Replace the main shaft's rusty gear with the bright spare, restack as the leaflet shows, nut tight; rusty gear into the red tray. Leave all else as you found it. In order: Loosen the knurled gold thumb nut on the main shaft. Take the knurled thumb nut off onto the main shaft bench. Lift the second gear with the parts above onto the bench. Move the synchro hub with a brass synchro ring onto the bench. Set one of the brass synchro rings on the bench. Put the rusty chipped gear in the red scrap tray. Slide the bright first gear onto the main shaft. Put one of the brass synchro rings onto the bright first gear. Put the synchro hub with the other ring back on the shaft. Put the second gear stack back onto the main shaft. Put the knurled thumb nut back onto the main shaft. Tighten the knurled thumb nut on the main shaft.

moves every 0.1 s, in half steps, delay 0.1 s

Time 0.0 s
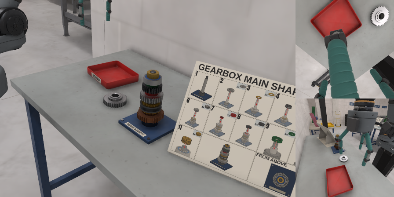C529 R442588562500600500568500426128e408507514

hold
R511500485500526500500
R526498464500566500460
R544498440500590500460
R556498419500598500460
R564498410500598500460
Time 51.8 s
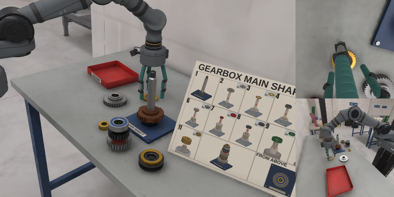C529 R507646519500600498519498402083e460542500

R499414435487500499500
R499416430485500498500
R498418427485500498500
R496420426487500499500
R496422424487500499500
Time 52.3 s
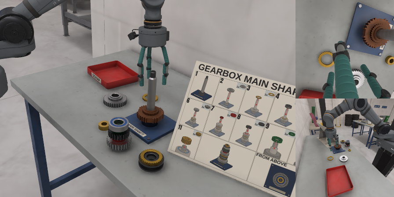C529 R507623503503599487519487403083e453527493

R496424419485502498500
R496428419484502500500
R497436422486500501500
R500458436487500499500
R499490453487500499500
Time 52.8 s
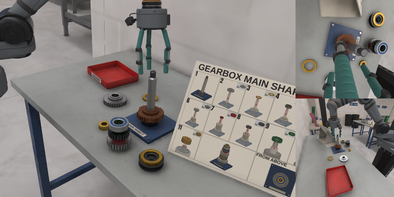C529 R506603483505597476519476405083e447516484

R500536477
R500576493
R500598500
R502604501
R501602503
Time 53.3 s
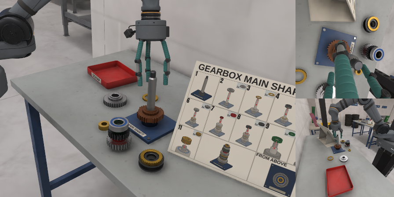C529 R505615476505595470519470406083e450519484

R500596500501500498496
R500574500
R500548500
R501522503
hold
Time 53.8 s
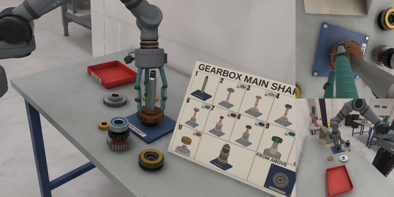C529 R505637476506595470518470406079e457529487

hold
R500498500500500500460
R501500498500500500460
R500500500500500500460
R500500500500500500460
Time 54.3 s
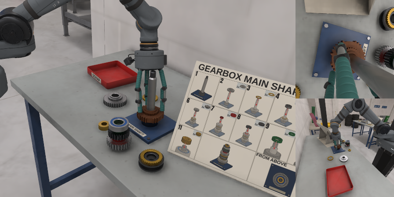C529 R506638476506595470518470406072e457529487

R501500498500500500460
R502500497500500500490
R501500498500500500490
R501500498500500500490
hold
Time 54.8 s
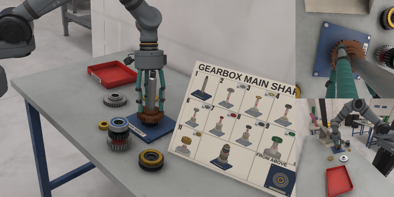C529 R505638477506596471518470406067e457529487

hold
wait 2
R501472498
R501442498
R501406498
R499386497
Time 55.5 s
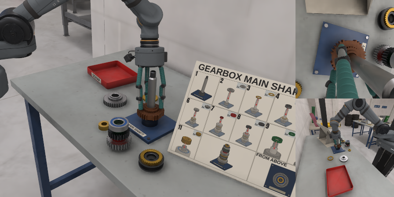C529 R505633477505596471518471406067e455526486

R501374498
R501376498
R501378498
R497386501
R491408516497496498500
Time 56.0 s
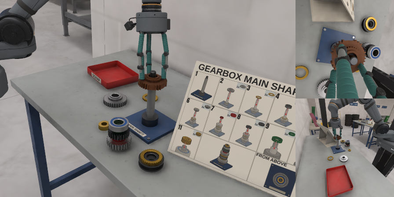C529 R505603477505596472518471406067e446516483

R482438538498492499500
R469478570498490499500
R460510590498490499500
R453528597498490499500
R454534596498488499500
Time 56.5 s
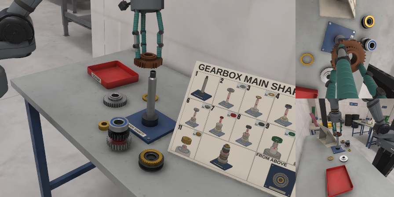C529 R500593490507596472524471408067e440513489

R456538592498488499500
R457540591500490500500
R457542591500490500500
R455544590500488500500
R454544591500488500500
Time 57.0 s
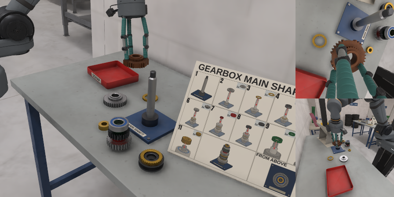C529 R489605514510595472533470411066e434515503

R456542588498490499500
R458542589499490497500
R457544591501488498500
R455544590500488500500
R456542588500488500500
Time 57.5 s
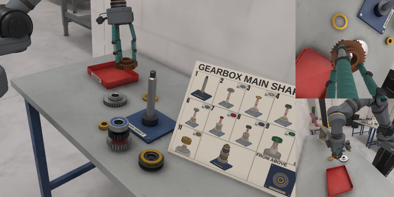C529 R477619539513595473542470414066e430522520

R458542589501488498500
R458540589501490498500
R462530577498490499500
R469522561498488499500
R484508532501492498500
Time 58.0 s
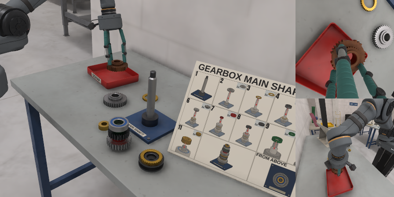C529 R466631563515595474551470419066e425536537

R496498507
hold
R500492496
hold
hold
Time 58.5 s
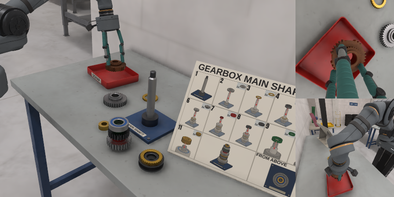C529 R465633567516596476553471421066e423538539

R497492498
hold
hold
R498492499
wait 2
R498512496
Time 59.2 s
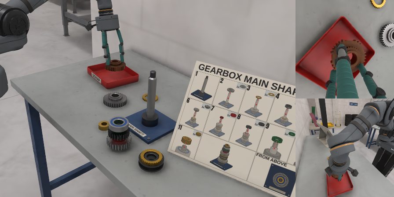C529 R464633567516596475553471421066e423538539

R496530495
R496546495497500498500
R498546499
R497538501
R498526499502500501514
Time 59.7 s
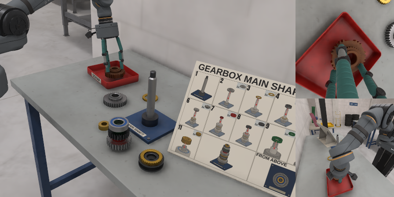C529 R464643566517595474553469421066e424543541

R499512497
hold
hold
hold
hold
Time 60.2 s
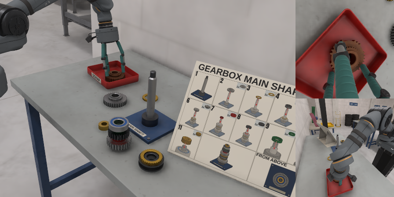C529 R464647566516596475553470421081e425545542

hold
hold
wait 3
R502500501
hold
hold
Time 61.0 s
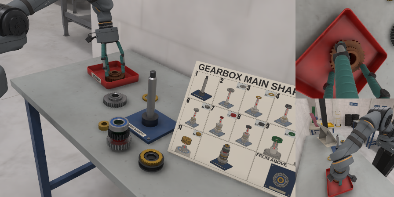C529 R464647566516595475553470421081e425545542

hold
R500478500500500500504
R501450498
R501428491500504500500
R500422479498510499500
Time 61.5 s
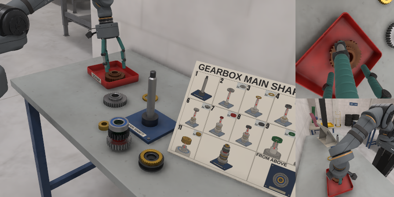C529 R464640566516596475553470421085e424542541

R507442451498514499500
R512472419500518500500
R516498401499520502500
R514510400499520502500
R515518402497520501500
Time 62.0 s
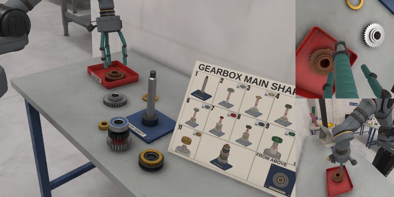C529 R466630548513596473541470414085e426528530

R514522404498520499500
R515522402500520500500
R514520404499520502500
R511514416499518502500
R509508436500518500500
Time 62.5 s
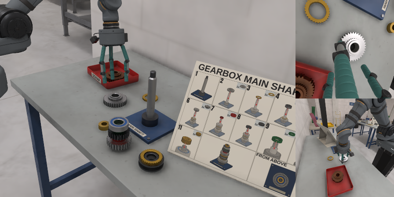C529 R470636522508595471524470408085e433522517

R504502465
hold
R497500501497500501500
hold
hold
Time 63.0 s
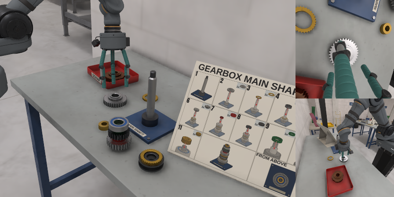C529 R471636516506595471518470406085e436521513

R502526497
R503550495500500500495
R502554497
R502542501
R500522500
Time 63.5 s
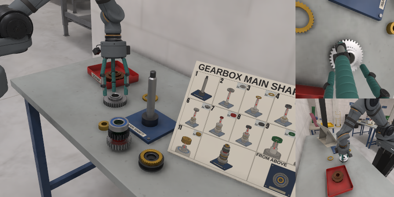C529 R471646515505595470518469407080e439526515

hold
hold
R500500500500500500460
R499500502500500500460
R499500502500500500460
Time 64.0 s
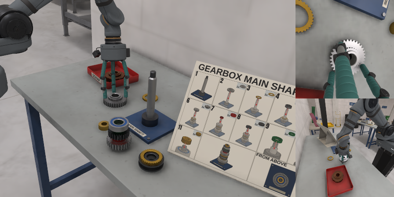C529 R471647515506595470518470407076e440528516

R500500500500500500460
R501500498500500500460
R501500498500500500490
R501500498500500500490
R501500498500500500490
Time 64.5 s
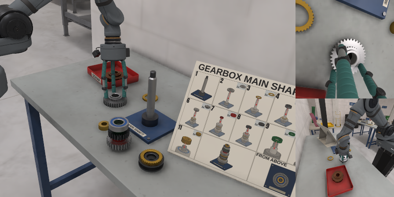C529 R471647515506595470518470406066e440528516

hold
hold
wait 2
R502500497
hold
hold
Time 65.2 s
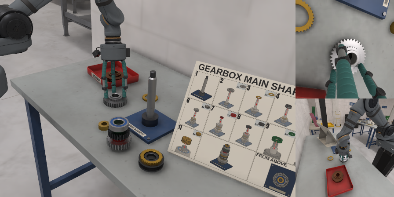C529 R471647515506595471518470406066e440528516

hold
R501472498
R502442497
R509410492
R512388484
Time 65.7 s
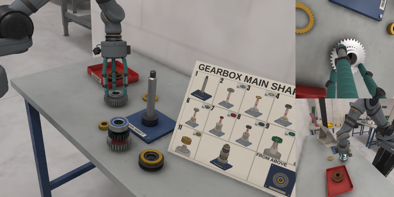C529 R472642515505596471518470406066e438525514

R524384475
R532394465
R539404456
R545408450
R551412444
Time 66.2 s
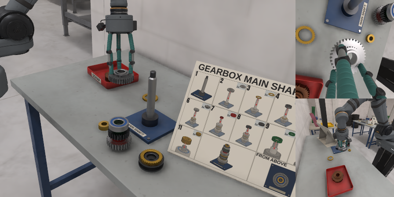C529 R478615507505596471519471406066e432512501

R553418441
R558426436
R561432434
R563442430
R564452429
